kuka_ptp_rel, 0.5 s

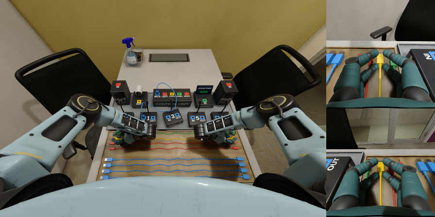R joints 70 30 -138 91 -126 101 87, 339 -392 36, 1 -91 -42, -100 -1 0, 8, tips 19 -12 131, 19 12 131, -19 12 131, -19 -12 131. L joints 67 10 -134 82 67 -107 -89, 337 267 36, 0 91 -42, 100 0 0, 8, tips 19 12 131, 19 -12 131, -19 -12 131, -19 12 131. Torso joints 748. Base. Head 0 57. Camera 123 -1 684, 54 0 -84, 0 -100 0

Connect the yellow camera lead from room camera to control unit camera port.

R: PTP_REL {A1 -0.05, A2 0.11, A3 -0.09, A4 -0.13, A5 -0.13, A6 -0.19, A7 -0.06}
R: SET_middle({middle_x 0.0, middle_y 1.2, middle_z 0.6})
L: PTP_REL {A1 0.01, A2 0.06, A3 -0.01, A4 0.07, A5 -0.03, A6 0.01, A7 0.02}
L: GRIP(8.1)
